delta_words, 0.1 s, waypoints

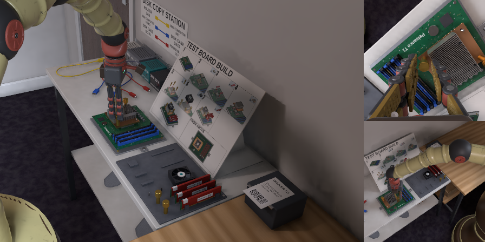R -178 751 1182, 0 100 0, 10 0 99, 23. Camera 830, 2 55 83, 100 -4 0

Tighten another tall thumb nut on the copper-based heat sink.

R right 0 ccw 20 close 23
